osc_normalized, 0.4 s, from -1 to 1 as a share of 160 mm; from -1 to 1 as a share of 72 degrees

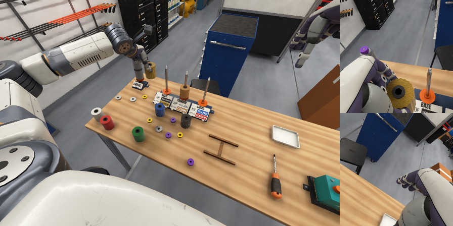R 610 -134 455, 0 0 -100, 100 0 0, 96, tips 15 -12 123, 21 106 124, 4 106 125, -13 107 122, -28 104 102. L 621 382 274, 24 -32 -91, -80 -60 0, 33, tips 15 -13 124, 15 -78 125, 6 -45 62, -10 -42 56, -22 -42 51. Base. Head 25 51. Camera 119 33 645, 57 27 -78, 43 -90 0

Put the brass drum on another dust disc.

[0.000, 0.000, 0.000, 0.000, 0.000, 0.000, -1.00, 0.000, 0.000, 0.000, 0.000, 0.000, 0.000, 0.000, 0.000, 0.000, 0.000, 0.000, 0.000, 0.000, 0.000, 0.000, 0.356, -0.085, 0.258, 0.001, -0.002, -0.023, 0.62, 0.000, 0.000, 0.000, 0.000, 0.000, 0.000, 0.000, 0.000, 0.000, 0.000, 0.000, 0.000, 0.000, 0.000, 0.000, 0.000, 0.000, 0.000, 0.000, 0.000]
